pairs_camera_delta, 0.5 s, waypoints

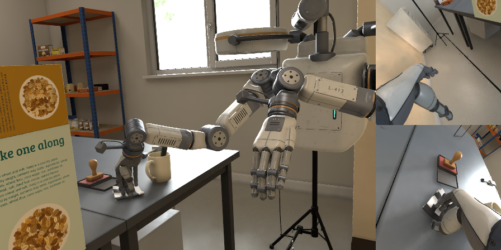R -191 215 1028, 15 99 8, -53 1 85, 32, tips 15 24 124, 21 72 125, 4 70 125, -12 71 122, -27 73 110. L 167 119 673, 7 98 17, 53 -18 82, 96, tips 15 12 123, 21 -106 124, 4 -106 125, -13 -107 122, -28 -104 102. Camera 1136, -7 -98 -17

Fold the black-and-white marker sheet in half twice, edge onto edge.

R: position x=+12 y=+4 z=-11 rotation rx=-0.6 ry=-10.7 rz=-2.4 grip=+1 thumb thumb_x=+0 thumb_y=+0 thumb_z=+0 index index_x=+0 index_y=-1 index_z=+0 middle middle_x=+0 middle_y=+0 middle_z=+0 ring ring_x=+0 ring_y=+0 ring_z=+0 little little_x=+0 little_y=-1 little_z=+0 | L: position x=+0 y=+0 z=+0
